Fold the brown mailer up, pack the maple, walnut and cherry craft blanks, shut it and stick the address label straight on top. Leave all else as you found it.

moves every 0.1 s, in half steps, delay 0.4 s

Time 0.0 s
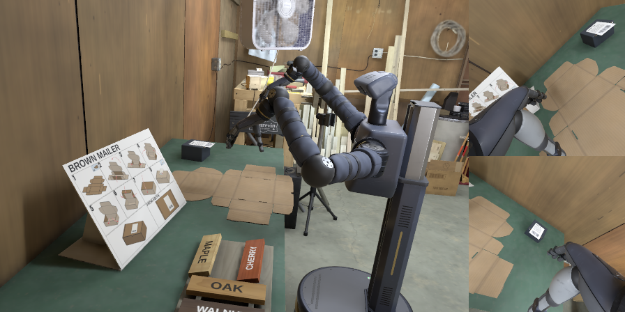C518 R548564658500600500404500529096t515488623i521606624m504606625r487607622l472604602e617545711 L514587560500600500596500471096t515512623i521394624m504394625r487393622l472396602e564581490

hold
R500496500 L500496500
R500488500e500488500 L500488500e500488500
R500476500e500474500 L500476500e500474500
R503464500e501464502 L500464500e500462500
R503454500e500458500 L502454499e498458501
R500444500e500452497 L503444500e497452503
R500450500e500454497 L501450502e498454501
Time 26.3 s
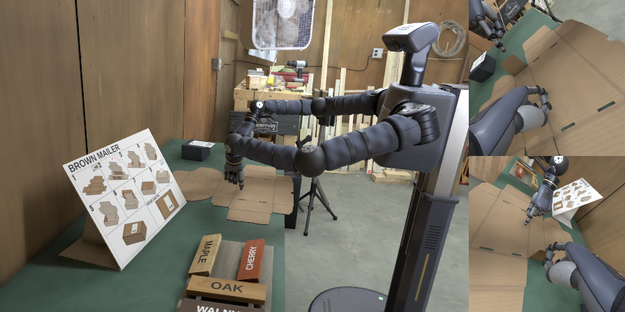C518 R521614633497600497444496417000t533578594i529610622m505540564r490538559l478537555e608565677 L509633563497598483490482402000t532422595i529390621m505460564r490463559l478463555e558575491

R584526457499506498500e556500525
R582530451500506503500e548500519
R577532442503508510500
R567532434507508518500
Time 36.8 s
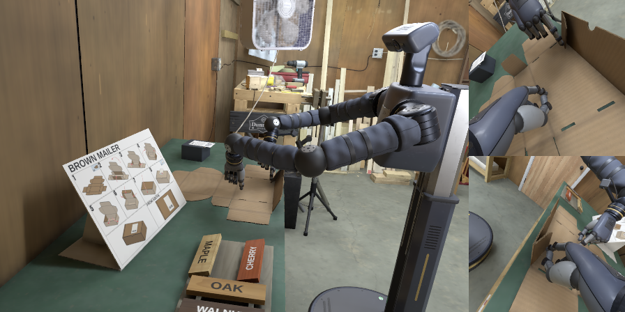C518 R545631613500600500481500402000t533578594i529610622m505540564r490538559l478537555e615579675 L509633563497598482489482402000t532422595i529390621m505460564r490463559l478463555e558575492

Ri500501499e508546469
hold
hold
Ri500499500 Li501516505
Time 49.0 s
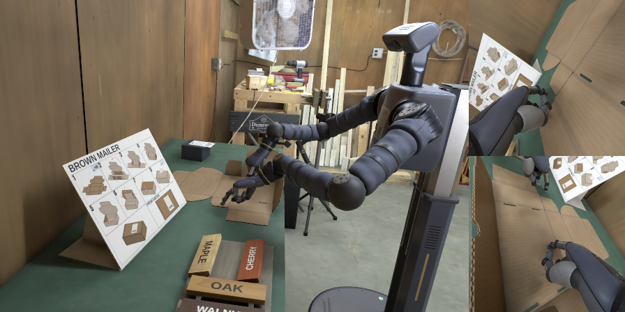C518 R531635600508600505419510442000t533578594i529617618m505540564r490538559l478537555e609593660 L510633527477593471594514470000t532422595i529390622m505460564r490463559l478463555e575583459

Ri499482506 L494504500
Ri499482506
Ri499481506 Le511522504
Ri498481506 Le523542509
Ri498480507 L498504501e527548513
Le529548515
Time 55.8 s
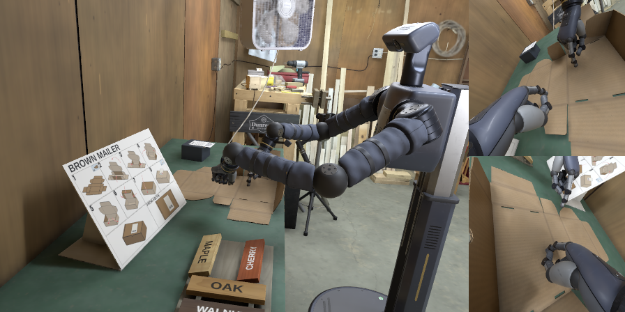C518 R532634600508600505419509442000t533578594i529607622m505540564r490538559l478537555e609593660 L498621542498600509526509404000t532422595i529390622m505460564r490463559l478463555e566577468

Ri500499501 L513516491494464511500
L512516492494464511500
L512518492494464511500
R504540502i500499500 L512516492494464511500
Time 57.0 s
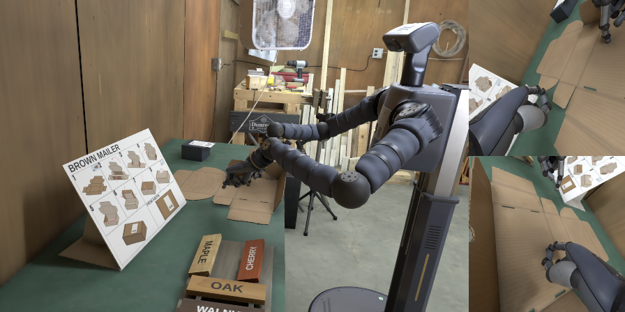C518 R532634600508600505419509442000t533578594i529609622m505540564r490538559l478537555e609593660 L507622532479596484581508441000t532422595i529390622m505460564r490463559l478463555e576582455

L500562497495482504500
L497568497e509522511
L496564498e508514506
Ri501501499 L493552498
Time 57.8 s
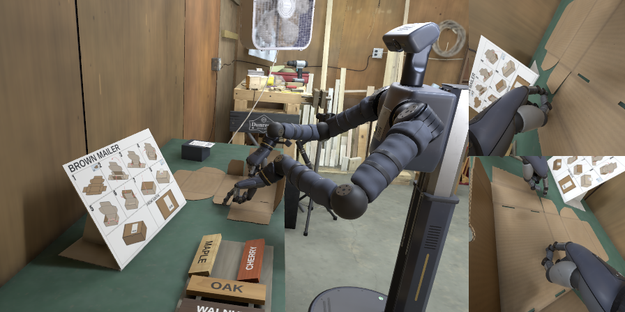C518 R532634600508600505419509442000t533578594i529609622m505540564r490538559l478537555e609593661 L511638529477593471594514469000t532422595i529390621m505460564r490463559l478463555e579592462

Ri501498501 L497526505529502488500i506506502
L497526503534502487500i508507502
L495524504535504486500
Ri501498501 L497524505537504484500i509508503
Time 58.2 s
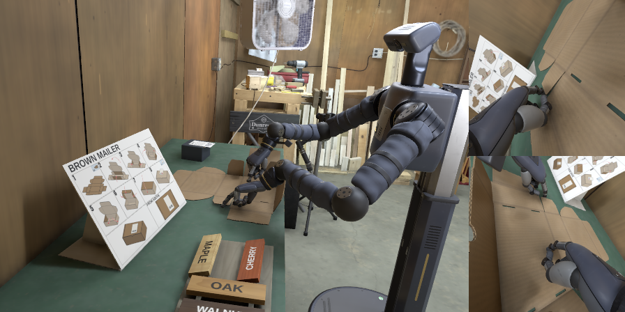C518 R532635600508600505419509442000t533578594i528610621m505540564r490538559l478537555e609593660 L511639531475594475594517470000t532422595i523386620m505460564r490463559l478463555e580594462

L500522506537504484500
Ri501498502 L500518506535504486500i507507503
L499514508535504486500i507509503
Ri502499501 L498508510535506486500i507510504
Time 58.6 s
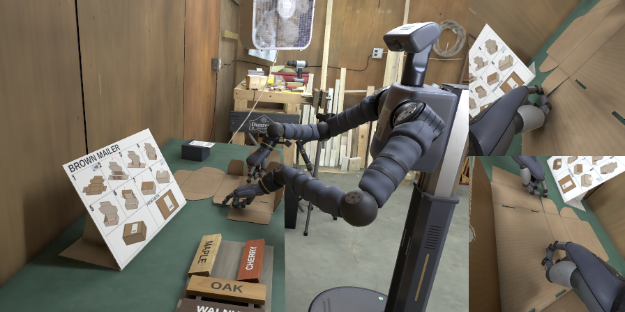C518 R532634600508600505419509442000t533578594i528609621m505540564r490538559l478537555e609593660 L511641532479598501594521475000t532422595i524386619m505460564r490463559l478463555e586594455

Ri502501500 L498502510535506488500i508511504e507486481
L499498511533504490500i507511504e506484482
L498492510529504491500i504509502
Ri501501499 L499488511523504493500
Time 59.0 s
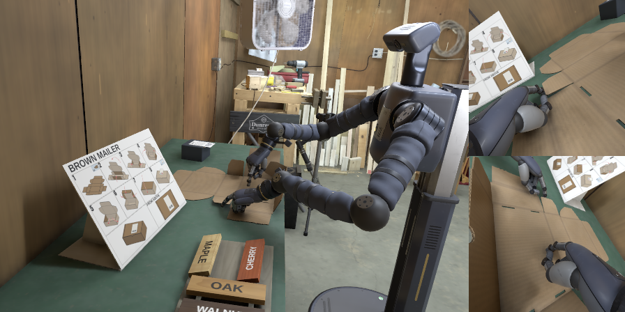C518 R532634600508600505419509442000t533578594i528608622m505540564r490538559l478537555e609593660 L511641533485595527596521480000t532422595i527386620m505460564r490463559l478463555e590593450

Ri501502499 L498484513516504497500i503505501
L495474515506504500500i500502501
L492468518497508503500i499501500
R502538499 L487474519491520508500i498499500
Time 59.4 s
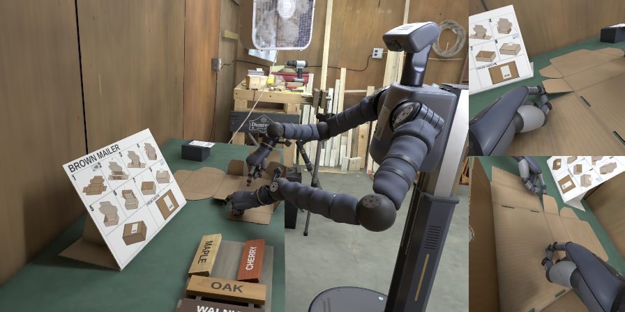C518 R532634600508600505419509442000t533578594i529609622m505540564r490538559l478537555e609593661 L512639535491587549597519484000t532422595i533396623m505460564r490463559l478463555e591591447

L483484517491530511500i498498500
L481490514489532509500i499495499
Ri500501500 L481494514488532510500i500496499
L480498517488534510500i500495498
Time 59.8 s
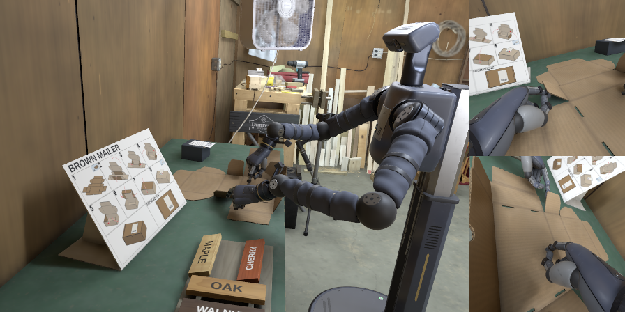C518 R532634600508600505419509442000t533578594i529610621m505540564r490538559l478537555e609593660 L512633539492586551596521479000t532422595i532400624m505460564r490463559l478463555e588588447

L482500518488534508500i499495498
R504540502i501502499 L482500518487534506500i499494498
L482500518485534507500i499492497
Ri501502499 L483502520485534507500
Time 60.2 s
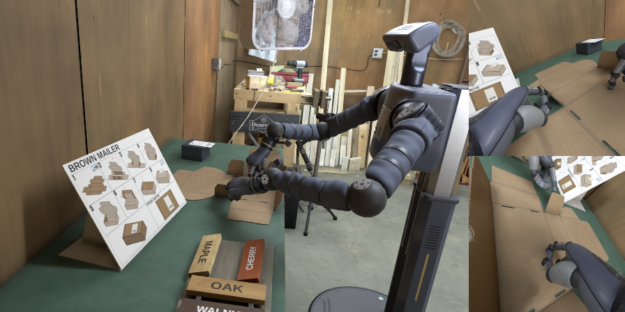C518 R532634600508600505419509442000t533578594i529609622m505540564r490538559l478537555e609593660 L510630542496589545586526455000t532422595i530396624m505460564r490463559l478463555e580579449

L481504521485534507500i500495498
L481508524487534509500i501497499
Ri500501500 L481514524488532510500
Ri500501501 L482520526488532510500i501500500
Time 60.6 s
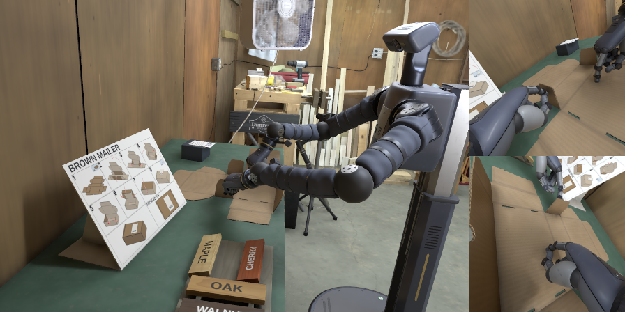C518 R532634600508600505419509442000t533578594i529610621m505540564r490538559l478537555e609593661 L507629545500593536570525433000t532422595i528390621m505460564r490463559l478463555e573575454

Ri500500501 L482524526488532508500
Ri501501500 L481534524487530506500i501502501
Ri501503499 L483534520491524505500
Ri501502499 L489522509i500502501
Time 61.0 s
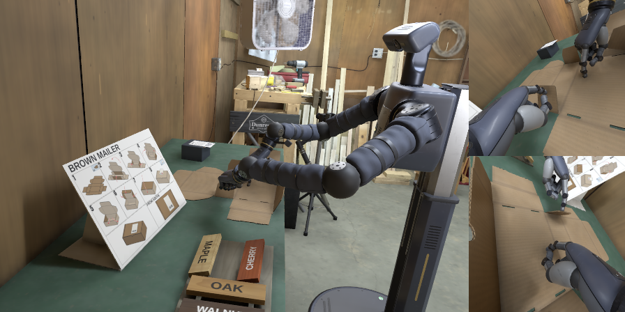C518 R532635600508600505419509442000t533578594i529610621m505540564r490538559l478537555e609593661 L505630550501596526550522416000t532422595i529386620m505460564r490463559l478463555e568577463

L493512501498504501500i500502500
Ri500503499
Ri500501500 L494506500499500498500i500502501
hold
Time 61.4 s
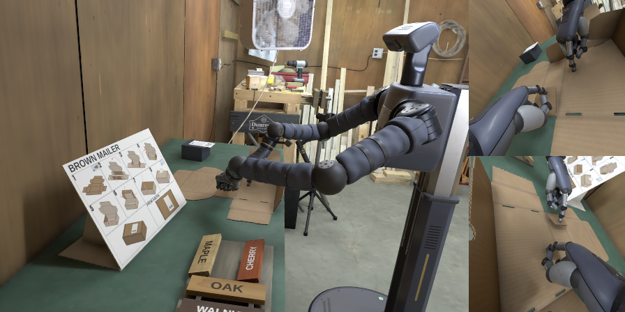C518 R532634600508600505419509442000t533578594i529610622m505540564r490538559l478537555e609593661 L502635555501598519531518407000t532422595i529388621m505460564r490463559l478463555e565579472

Ri501502499 Li500502501
hold
hold
Ri500501499 L492510497
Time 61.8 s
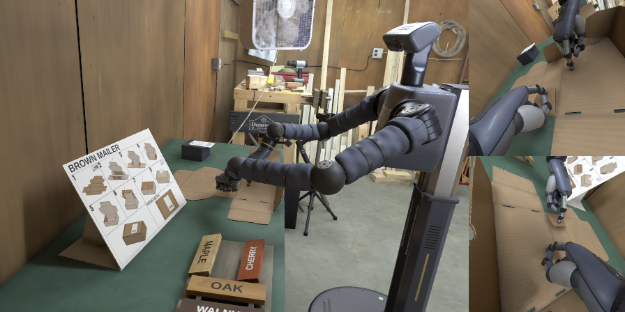C518 R532634600508600505419509442000t533578594i529611622m505540564r490538559l478537555e609593661 L503635555501598519530518406000t532422595i529389621m505460564r490463559l478463555e565579472

hold
hold
Ri501500500
Ri500499501
L493504498
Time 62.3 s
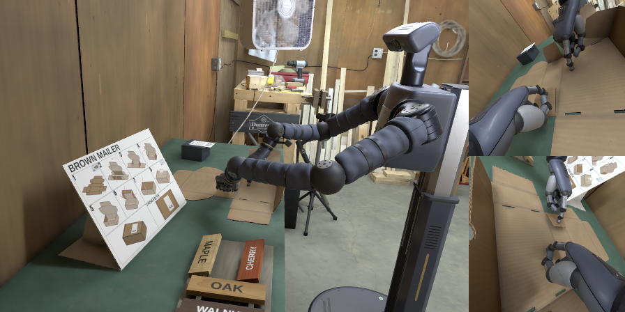C518 R532635600508600505419509442000t533578594i529611621m505540564r490538559l478537555e609593661 L502636554501598518531517406000t532422595i529390621m505460564r490463559l478463555e565579472

L490486488496502501500e492478491
L485462476491506502500
L480446462489508502500
L481446450486508502500
L480444449489506502500i500499500
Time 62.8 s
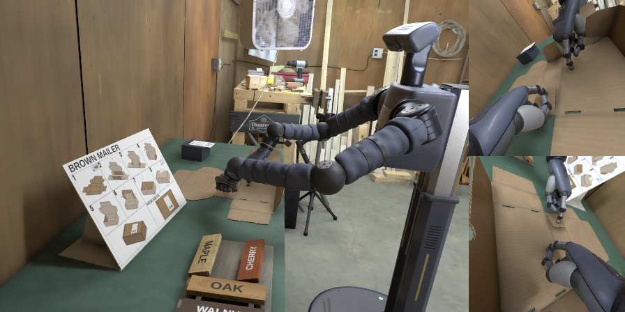C518 R532635600508600505419509442000t533578594i529610621m505540564r490538559l478537555e609593661 L502635554501598518530517406000t532422595i529390621m505460564r490463559l478463555e565578471

Ri501500501 L482444452492502499500
L486460475493492495500
L491482502491478489500
Ri501501500 L493496519490470488500
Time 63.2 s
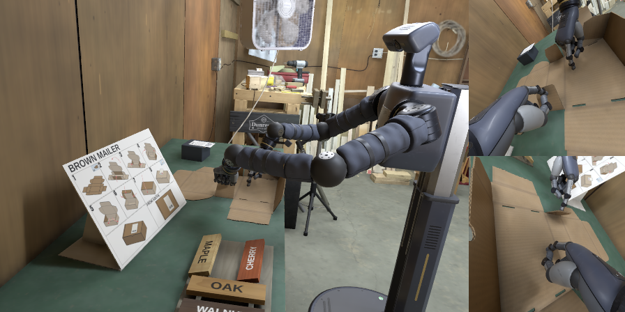C518 R532634600508600505419509442000t533578594i529610621m505540564r490538559l478537555e609593661 L500623545498600509525509404000t532422595i529391622m505460564r490463559l478463555e563569466

L494498524490468488500e486470512
Ri501502499 L494498521490468488500e485472516
Ri500501499 L494496521488468486500
L494498521488468486500
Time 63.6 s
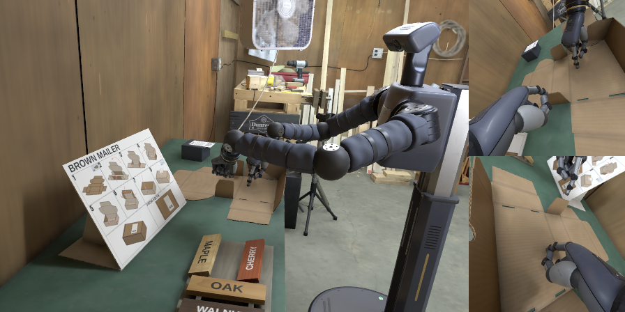C518 R532634600508600505419509442000t533578594i529610622m505540564r490538559l478537555e609593661 L499615541502600503535502406000t532422595i529390621m505460564r490463559l478463555e562564465

R500538497 L493496519490468488500
Ri500499500 L494498518490468488500
R503538500 L494496521490468488500
L494498521490468488500
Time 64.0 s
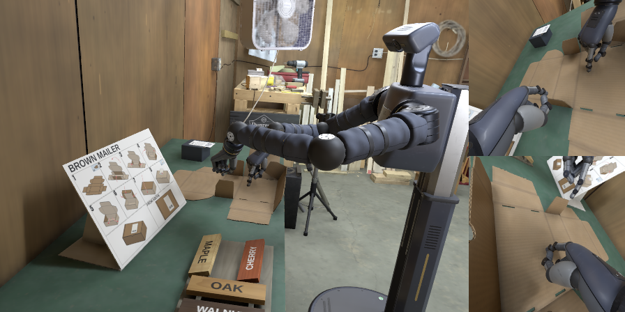C518 R532634600508600505419509442000t533578594i529610621m505540564r490538559l478537555e609593661 L499613546511599497556491417000t532422595i529390621m505460564r490463559l478463555e559559470

L494496521490468488500
Ri501499501 L494496521491468487500
L493496519490468488500
L496498520488468486500
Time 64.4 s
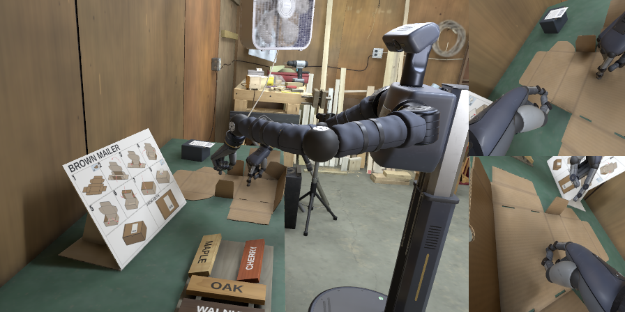C518 R532634600508600505419509442000t533578594i529609621m505540564r490538559l478537555e609593661 L500611550521598493572480434000t532422595i529390621m505460564r490463559l478463555e556555476

Ri501500501 L496496520488468486500
L493496519490468488500e489478546
L493498519490468488500e492482546
Ri501501499 L494496518490468488500
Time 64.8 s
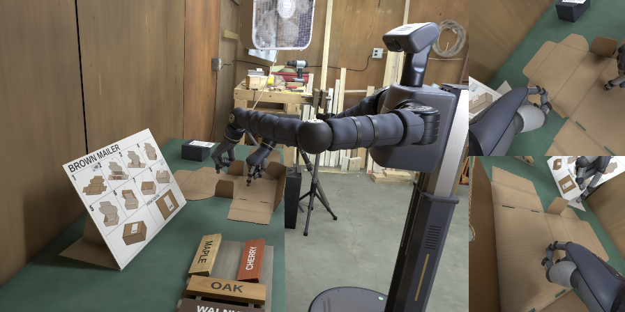C518 R532634600508600505419509442000t533578594i529610621m505540564r490538559l478537555e609593661 L501609554531595492584469455000t532422595i529390621m505460564r490463559l478463555e554553484

Ri500500499 L496498520490470488500
L495500512492480491500
hold
hold
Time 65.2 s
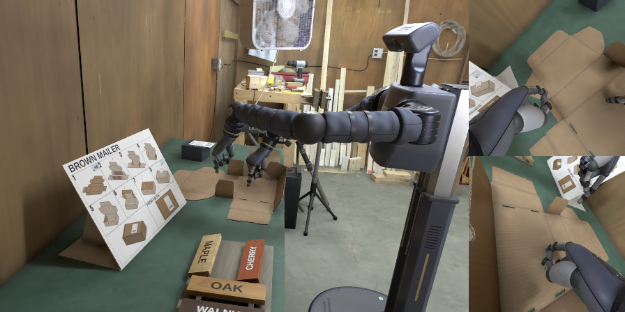C518 R532634600508600505419509442000t533578594i529610622m505540564r490538559l478537555e609593661 L502607558542591494588458479000t532422595i529390621m505460564r490463559l478463555e552549494

Ri500500501 L492506499502500499500
Lt501505506i499498498m500500502
L493506501t500530526i497492495m500495522r500501511l501501503
Ri501500501 Lt493573531i494488492m500469546r499486541l500499524
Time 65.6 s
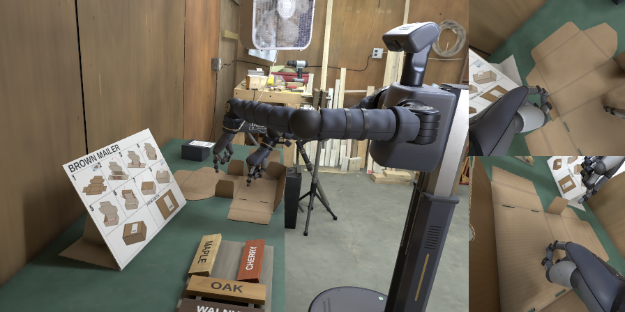C518 R532635600508600505419509442000t533578594i529610620m505540564r490538559l478537555e609593660 L502606561547588495588453492000t532422595i529390621m505460564r490463559l478463555e552549498

Lt486599510i493485489m499426544r496444555l496471548
Lt488583490i495487490m499417521r498413535l491427537
Ri501501500 Lt489549480m499440498l489416506
Lt494520487r501462492l495441482
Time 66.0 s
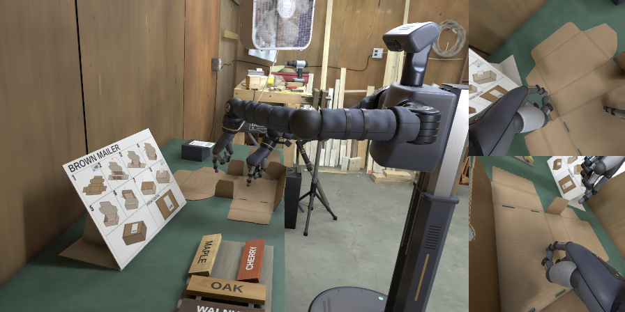C518 R532634600508600505419509442000t533578594i529610621m505540564r490538559l478537555e609593661 L502606561547588496588453492000t533438612i527385618m505459577r490464565l478464557e552549498

Ri501500500 Lt496507493i500499499m500492496r500486493l500476482
Ri500501499 Lr500490495l501492491
Ll501497496
Lm500499500
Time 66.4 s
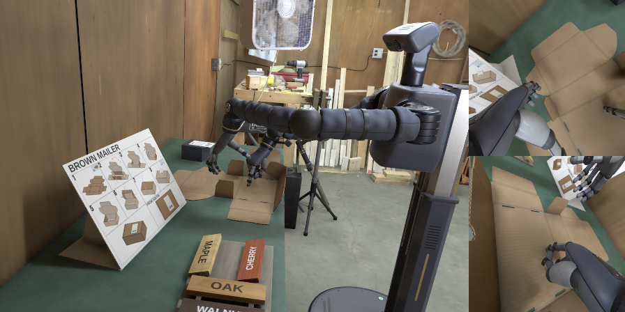C518 R532634600508600505419509442000t533578594i529610622m505540564r490538559l478537555e609593661 L502606561547588496588453492096t518533611i521371607m504375610r487381611l469388597e552549498

L493510498t498500499
R507538505i500500499 L493536501t499500500
R511538509i500499500 L494564502
L497572503t501500500
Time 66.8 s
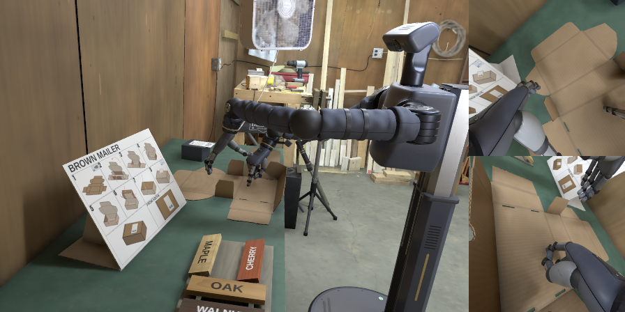C518 R532634600508600505419509442000t533578594i529610621m505540564r490538559l478537555e609593661 L502606561547588496588453492096t516537607i521370607m504370608r487370605l469375584e552549498

Ri500497501 L500560500
L509538498
R504534502i500496502 L519520497e503502476
Ri499494503 L525502495501500504500e501492465
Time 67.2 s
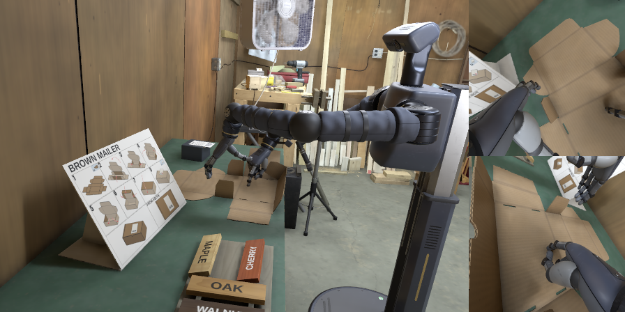C518 R533635601508600505419509442000t533578594i529615619m505540564r490538559l478537555e610593661 L502614561547588495588453492096t515536606i521370607m504369608r488369605l469375583e552554499

Ri499493503 L529494494501500510500e502484456
L532490494502500514500e505488451
Ri499492504 L534490494502500514500e505488456
Ri499491504 L534492494502500514500m500506503
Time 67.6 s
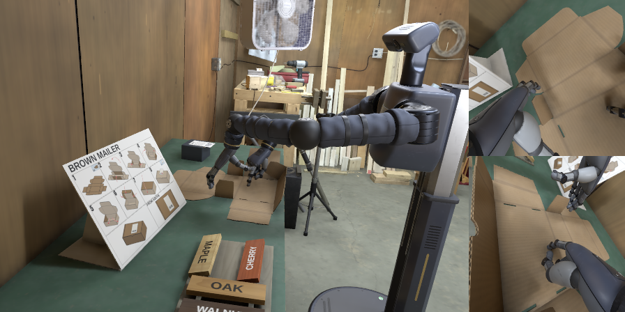C518 R533635601508600505419510442000t533578594i530616618m505540564r490538559l478537555e610593662 L506621561546589496588454492096t515536606i521370607m504369608r488369605l469375583e552555495

Ri499490504 L537494494502500514500m499509504
Ri498490504 L539498493502498514500m499511506
Ri498490505 L539502493500498516500m499513507
Ri498490505 L540508495500498513500m499514507
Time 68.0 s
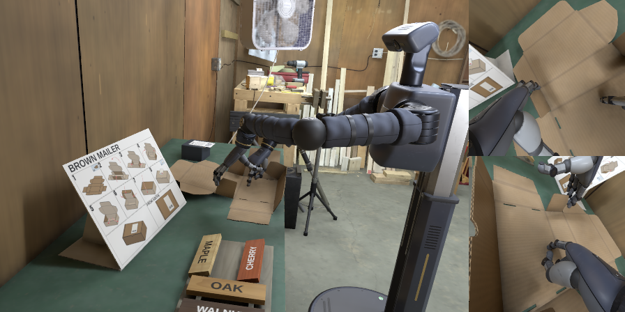C518 R533635601508600505419509442000t533578594i530615619m505540564r490538559l478537555e610593662 L513618559536593497593464491096t515536606i521370607m504363604r488369605l469375583e553552485

Ri498488505 L539512496500496513500m499515507
Ri498487505 L539518496501496510500m499515507
L540522497499496508500m500514507
Ri498486505 L538526499498496507500m500513508
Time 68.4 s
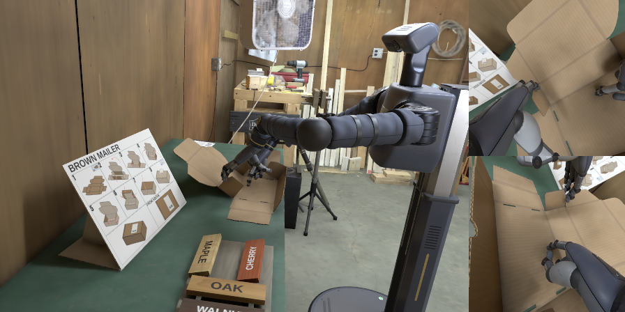C518 R533635601508600505419509442000t533578594i529614620m505540564r490538559l478537555e610593662 L521616558522597498597478491096t515536606i521370607m504364604r488369605l469375583e555552478

Ri498486505 L537528500500496506500m500513508e501512502
Ri498485505 L536532498500498503500m500513508e501512502
L531536500500498503500m500513507e500514506
Ri499484505 L518540500498498507500e499522508
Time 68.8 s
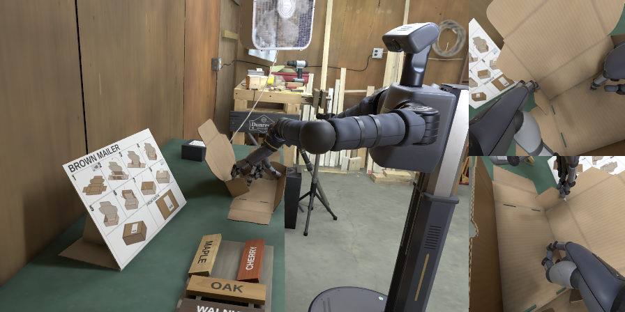C518 R533635601508600505419509442000t533578594i529614620m505540564r490538559l478537555e610593661 L528617558510599500599490494096t515536606i521370607m504368606r488369605l469375583e556553476

L504538499499498511500
Ri499483505 L499530498500500506500m501506504
Ri499482505 L496524498499500496500m501505504
Lm501505504
